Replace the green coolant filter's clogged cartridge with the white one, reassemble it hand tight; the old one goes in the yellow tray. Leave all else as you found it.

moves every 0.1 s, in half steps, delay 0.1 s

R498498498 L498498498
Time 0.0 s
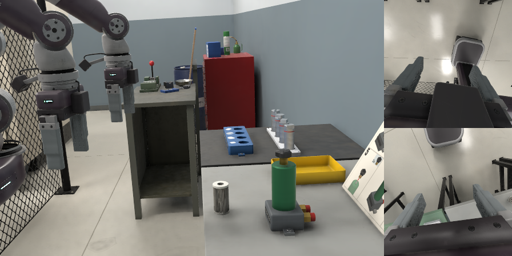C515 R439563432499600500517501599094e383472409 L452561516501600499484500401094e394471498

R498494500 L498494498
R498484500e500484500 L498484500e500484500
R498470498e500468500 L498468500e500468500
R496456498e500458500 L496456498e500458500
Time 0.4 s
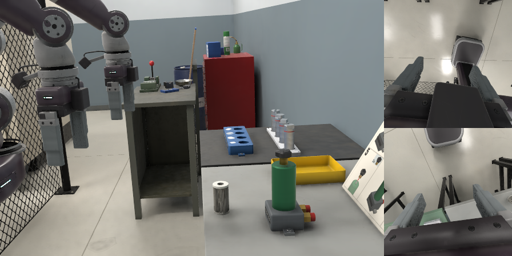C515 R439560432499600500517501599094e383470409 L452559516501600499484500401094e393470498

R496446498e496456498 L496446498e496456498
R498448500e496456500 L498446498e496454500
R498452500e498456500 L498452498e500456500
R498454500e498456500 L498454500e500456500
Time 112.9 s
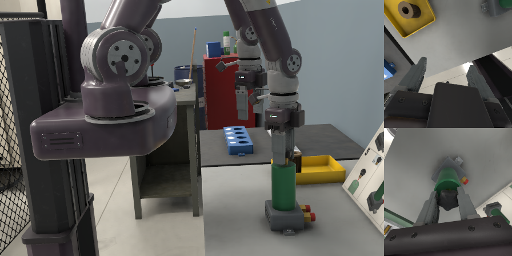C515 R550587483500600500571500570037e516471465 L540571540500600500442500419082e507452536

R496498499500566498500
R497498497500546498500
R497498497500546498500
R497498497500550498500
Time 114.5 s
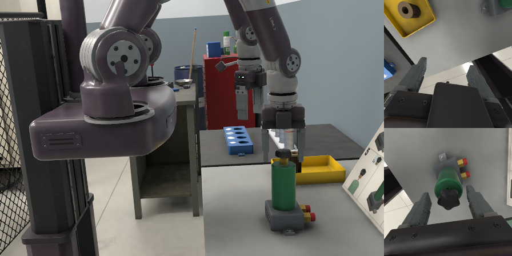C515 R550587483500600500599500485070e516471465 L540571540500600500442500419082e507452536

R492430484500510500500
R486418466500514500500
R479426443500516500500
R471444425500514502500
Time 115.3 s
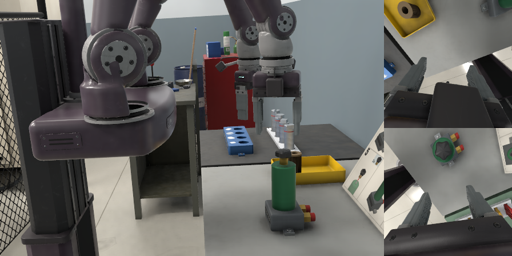C515 R542565463501600501594500467070e501453449 L540571540500600500442500419082e507452536

R487498470
R495500488498502500500
hold
hold
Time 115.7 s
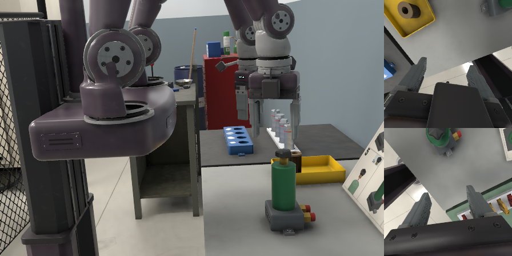C515 R540564456500600500593500463070e498451446 L540571540500600500442500419082e507452536

hold
hold
hold
hold
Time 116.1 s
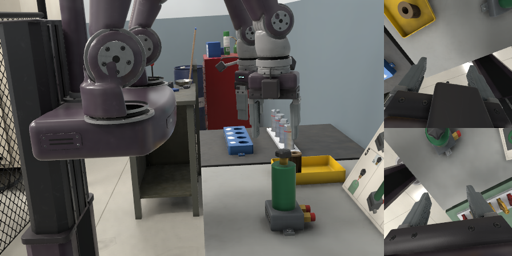C515 R539564456501600500593500463070e498451446 L540571540500600500442500419082e507452536

hold
hold
hold
hold
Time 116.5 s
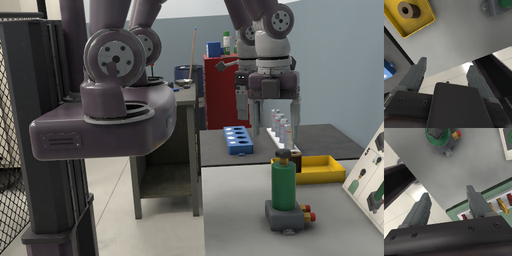C515 R540564456500600500593500463070e498451446 L540571540500600500442500419082e507452536

hold
hold
hold
hold
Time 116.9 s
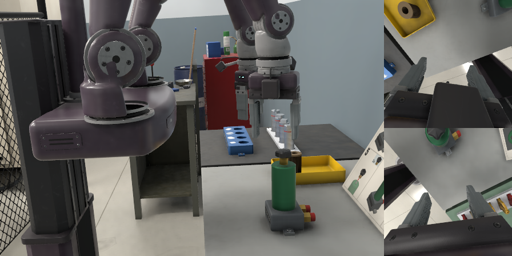C515 R539564456500600500593500463070e498451446 L540571540500600500442500419082e507452536

done
